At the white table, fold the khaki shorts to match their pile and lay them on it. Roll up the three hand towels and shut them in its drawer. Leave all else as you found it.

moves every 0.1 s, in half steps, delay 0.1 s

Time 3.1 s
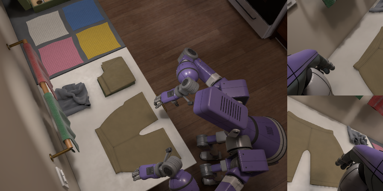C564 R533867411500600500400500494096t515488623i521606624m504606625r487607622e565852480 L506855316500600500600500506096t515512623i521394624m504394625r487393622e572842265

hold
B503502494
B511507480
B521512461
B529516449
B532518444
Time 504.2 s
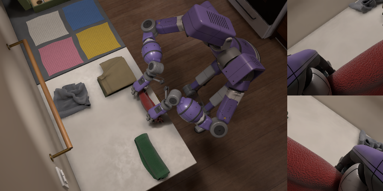C564 R496889441495600494412493454028t515524625i521566625m504567626r487562622e510848531 L516889404492600500588507546026t516475625i521433625m504435625r488439621e602868379

R508474476493498512500t500502500i500498500r500499500 L509474477493500512500
R510478469495498511500m500499500 L510478469495500511500
R512482461495498511500r500499500 L514482459495498511500
R514482452495500511500m500499500r500498499e496498455 L518484454494498509500
R518484447494498509500t500502500i500498500m500499500e499498448 L519484449494498509500e544480473
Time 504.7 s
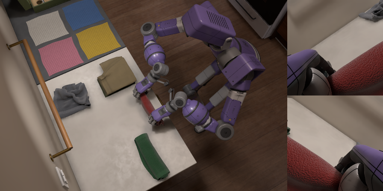C564 R499884432486598489413483453026t515525625i521565626m504566625r487561622e510848522 L518884395484599495587517547026t516475625i521433625m504435625r488439621e610866374

R520486443494498509500m500499500e502502446 L519486446496498508500
R519488442495498511500m500499500e505504443 L521488442497498509500
R519490439495498511500t500503500i500498500m500498500r500498500e508502440 L522490439497498509500
R519494439496498508500e510502443 L520492441494498509500
R519496442496498508500t500503499i500497499r500498500e512502446 L520496443494498509500
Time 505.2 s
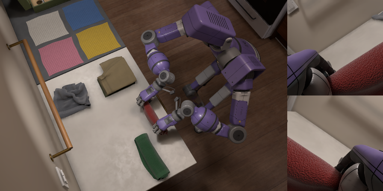C564 R503881416479596485416474453023t516526625i521564626m504564625r487559622e511849507 L523881380476597491584526547026t516475625i521433625m504435625r488439621e624860368

R518496444494498509500t500503499m500498500r500498500 L521498445494498509500
R518498447494498509500 L519500446496498508500
R514502449494498509500i500498500 L517500450496498508500i500501500
R513502451494498509500 L515500451495498511500
R513502448494498509500e518498454 L514502449495498511500r500501500
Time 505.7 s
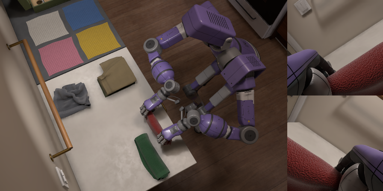C564 R507881401471593479419465453021t516527625i521563626m504562626r487558622e515850494 L528881365468594486581535547026t516475625i521434625m504435625r488439621e637854366

R514502449494498509500 L514502449494498509500
R514502449494500509500 L516502448494498509500m500501500
R514502449494498509500 L514502449494500509500
R513504448495498511500 L514504449494500509500t500499500
R512506449494498509500 L515506451496498508500
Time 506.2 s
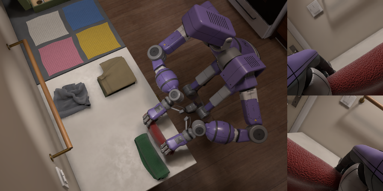C564 R511881387463590475423456454021t516527624i521563626m504562626r487558622e522851482 L531881351460590481577544546025t516475625i521434625m504436625r488440621e645849365

R513506448494498509500e527496458 L516508448496498508500
R512506449494498509500 L514508449494498509500t500498500i500501500
R510506454496498508500 L512508456494498509500e513490501
R509508463496500505500 L509508463497498507500r500501500e508496502
R507506474496500505500 L507506474498498504500i500501500m500501500e506498501
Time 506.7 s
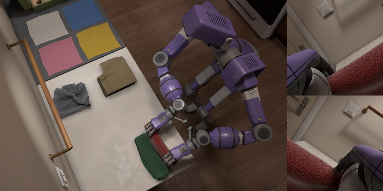C564 R513883374458586470427449455020t516527624i521563626m504562626r487558622e529850472 L535883339454586476573551545024t516474625i521434625m504436625r488440622e649847365

R503504483 L503504483e503500501
R502502492 L503500491498500501500r500501500
L501500497t499498499i500501500m500501500
R500500500
Lr500501500
L500500500t500499500
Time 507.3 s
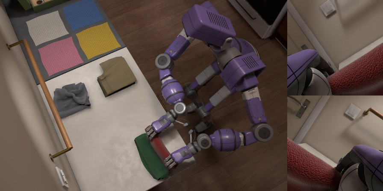C564 R514884371457585469428447455020t516527624i521563626m504562626r487558622e531850470 L535884336453585476572553545022t515473624i521435625m504437625r488441622e650847365

hold
R501502502498500501500 L501502502498500501500
R504506502498500504500 L504506502498500504500
R505512504497500507500 L505512504498500504500
R508516504497500507500 L508518504497500507500
R509518506496500505500 L509518506496500508500
R513520506496500505500 L513520506496500505500
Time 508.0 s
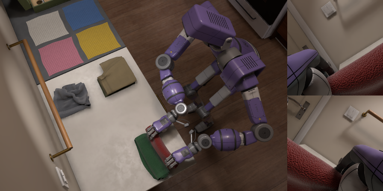C564 R515887372453582467430443457020t516527624i521563626m504562626r487558622e532853471 L537887337449582473570557543022t515473624i521435626m504437625r488441622e652851368

R514520507e510526508 L514520507498500504500
R516518509e511528509 L516518509
R517518510e508524509 L516516509
R517516510 L517516510
R517516510 L518516509
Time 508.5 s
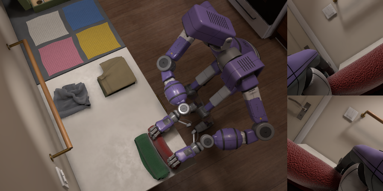C564 R519892375452581466431441457020t516527624i521563626m504562626r487558622e534859473 L541892339448581472569559543022t515473624i521435626m504437625r488441622e656854371

R517514510 L519514511
R519514511 L518514512501500497500
R518512512502500496500 L517512510502500496500
R517512510504500495500 L516512509502500496500
R514510507504500495500 L516510509502500496500
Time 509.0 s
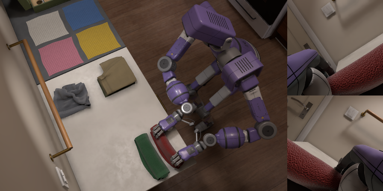C564 R524895377453582467430443457020t516527624i521563626m504562626r487558622e535862474 L545895342449582473570557543022t515473624i521435626m504437625r488441622e660854373

R512508504 L512508507502500496500
R508504504501500497500 L508504504502500496500
R505502504 L504504502
R502502503502500499500
L501500502
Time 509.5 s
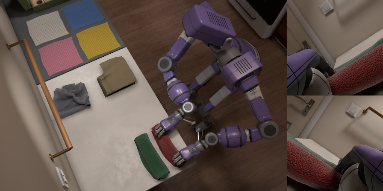C564 R526896379455583468429445456020t516527624i521563626m504562626r487558622e536863475 L548897343452584475571555544022t515473624i521435625m504437625r488441622e661853373

R500500500
hold
hold
R499498498501500497500t499496501i500505501m500507501r500507501 L499500498502500496500t500504501i500495501m500494501r499493501
R499498498502500496500t499484501i500519501m500518501r500523502 L499498498504500495500t500517501i500482501m500481502r500483502
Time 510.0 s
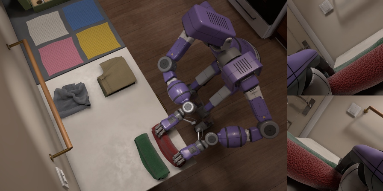C564 R526896379456584469429446456023t516526625i521564626m504564626r487559622e536863475 L548897344453584475572554544024t515474625i521434626m504436625r487440622e661852372

R500496500504500495500t499475500i500529500m500524501r500534500 L499496498504500495500t500525500i500473500m500473501r500471501
R500496500504500492500t500478499i500525499m500524499r501527499 L500496500504500495500t500522499i500477499
R499496498503500493500i500514498m500516498r501516498 L500496500503500493500m500486499
R499498498504500495500t500493499 L500498500504500492500t500507499m500494499r500490498
R500498500504500495500t500495499 L499498498504500492500t500505499
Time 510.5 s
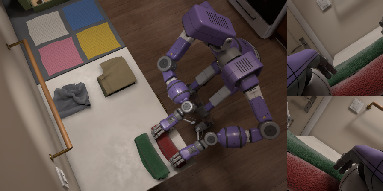C564 R526896378460587472426451454077t515501625i521594625m504594625r488594622e535862474 L548896343457588478575548546078t515499625i521406626m504407626r487410623e659846369

R500496500503500493500t500496499m500501500e493490497 L499498498504500495500
R498496501503500493500t500498500 L500496500504500495500t499500500
R500496500504500495500t500501500 L500496500504500495500t500499501
R500496500504500495500 L500494500503500493500
R499496498504500495500 L500496500503500493500t500499500
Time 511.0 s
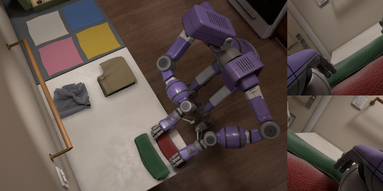C564 R526895379466590475423458452080t515499624i521594625m504595625r488595622e534860474 L548895343463591481577542548080t515501625i521406626m504406626r487405621e658842367

R500498500504500492500 L500496500504500495500
R502496499504500492500 L500498500504500495500
R500496500504500495500 L500496500503500493500
R500496500504500495500 L500496500503500493500
hold
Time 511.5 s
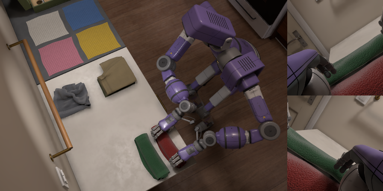C564 R526894379471593478421464451080t515500624i521594625m504595625r488595622e534859473 L548894344468593484579536549079t515501624i521406626m504406626r487405621e656839365

L500500500502500499500
hold
hold
R500494500502500496500e494488499 L500494500502500496500
R500486500504500492500e489478495 L499486498504500492500
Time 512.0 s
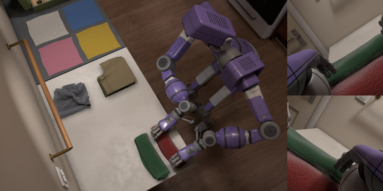C564 R527894379472594479420465451080t515500624i521594625m504595625r488595622e534858473 L548894344469594485580534550079t515501624i521406626m504406626r487405621e656839365

R499478498505500489500e484466491 L499478498506500491500
R497472499507500488500e482458491 L497472499508500490500
R497462502506500491500e480454492 L497462502506500491500
R493454504506500494500e478450496 L496456505504500492500
R493458504e479452497 L494458506
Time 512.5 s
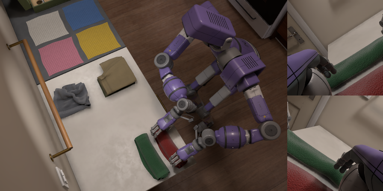C564 R526884379480597484418474449080t515500624i521594625m504595625r488595622e529847471 L547884344477597490582525551079t515501624i521406626m504406626r487405621e654835363

R493462507501500497500e482464502 L492460506501500497500
R493472507 L493472504
R493478504502500499500 L494480506
R498490501 L498490504
R500496500
